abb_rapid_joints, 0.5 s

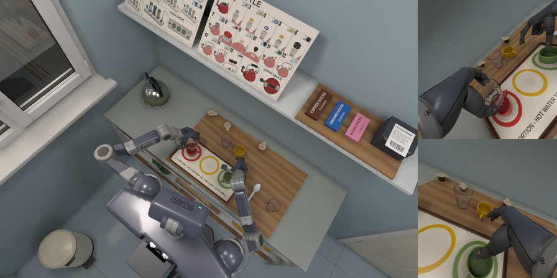R joints 23 39 -65 100 16 -73 58, 519 14 910, 6 35 -94, 100 1 7, 90, tips 15 -6 124, 24 99 126, 6 99 125, -10 40 65, -22 40 58. L joints 85 80 -92 108 87 -49 4, 464 283 969, 3 -19 -98, -94 33 -9, 61, tips 15 -9 124, 24 -85 126, 6 -84 125, -10 -42 56, -22 -42 51. Torso joints 579. Base. Camera -9 -112 2347, 36 22 -91, 61 -79 5
T_ROB_R: MoveAbsJ [23.1,38.7,-65.2,99.6,16.5,-72.7,57.5], vmax, fine, tool0;
T_ROB_R: g_MoveTo 90.0;
T_ROB_R: Set_thumb [15.1,-6.0,124.5];
T_ROB_R: Set_index [24.1,98.9,125.5];
T_ROB_R: Set_middle [6.1,99.1,125.4];
T_ROB_R: Set_ring [-9.8,40.2,64.8];
T_ROB_R: Set_little [-22.0,39.7,57.6];
T_ROB_L: MoveAbsJ [85.1,80.0,-91.5,107.9,87.0,-48.8,3.7], vmax, fine, tool0;
T_ROB_L: g_MoveTo 61.2;
T_ROB_L: Set_thumb [15.5,-8.7,124.5];
T_ROB_L: Set_index [23.6,-85.4,125.6];
T_ROB_L: Set_middle [5.8,-84.4,124.9];
T_ROB_L: Set_ring [-10.3,-42.0,56.2];
T_ROB_L: Set_little [-21.8,-41.7,50.9];
Set_torso [579.3];
Set_base [0.0,0.0,0.0];

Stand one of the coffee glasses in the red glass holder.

T_ROB_R: MoveAbsJ [-3.9,51.8,-54.1,70.8,0.0,-82.4,91.4], vmax, fine, tool0;
T_ROB_R: Set_thumb [15.6,-6.1,124.4];
T_ROB_R: Set_middle [6.0,99.3,125.4];
T_ROB_R: Set_ring [-9.9,40.1,65.4];
T_ROB_R: Set_little [-21.4,38.8,59.5];
T_ROB_L: MoveAbsJ [85.8,79.7,-91.5,108.3,87.1,-49.1,3.4], vmax, fine, tool0;
T_ROB_L: g_MoveTo 46.5;
T_ROB_L: Set_thumb [16.4,-26.6,122.7];
T_ROB_L: Set_index [22.7,-78.4,125.1];
T_ROB_L: Set_middle [5.9,-74.8,123.2];
T_ROB_L: Set_ring [-10.6,-42.2,56.1];
T_ROB_L: Set_little [-21.4,-41.7,50.8];
Set_torso [580.4];
Set_base [-0.1,0.0,0.0];
